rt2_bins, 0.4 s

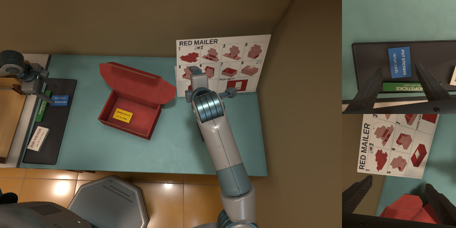R 760 -235 1092, 58 33 -74, -61 -43 -67, 115. L 522 393 888, 0 0 -100, -87 -49 0, 70. Base. Camera 395 -320 1759, 31 15 -94, 44 -90 0

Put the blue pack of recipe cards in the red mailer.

0 128 128 128 128 128 128 27 127 127 85 128 128 119 115 128 128 128
